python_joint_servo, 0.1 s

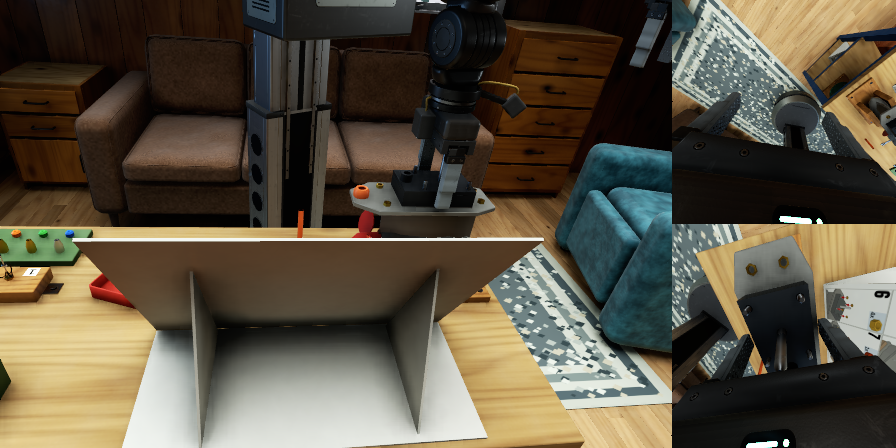R joints 103 17 -119 97 -63 10 -71, 531 -154 191, 0 0 -100, 86 -50 0, 88. L joints 123 22 -129 78 -72 35 141, 608 281 368, 0 0 -100, 0 -100 0, 110. Torso joints 813. Base. Camera 899 -651 484, -64 55 -54, 60 79 8
right.servo_j([1.802, 0.300, -2.082, 1.698, -1.107, 0.168, -1.234])
right.gripper.move(0.088)
left.servo_j([2.146, 0.387, -2.256, 1.359, -1.251, 0.608, 2.457])
left.gripper.move(0.110)
torso.move(0.813)
base.move(0.000, 0.000, 0.000)

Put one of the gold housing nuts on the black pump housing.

right.servo_j([1.861, 0.310, -2.055, 1.723, -1.143, 0.217, -1.223])
right.gripper.move(0.048)
left.servo_j([2.148, 0.389, -2.255, 1.363, -1.251, 0.606, 2.459])
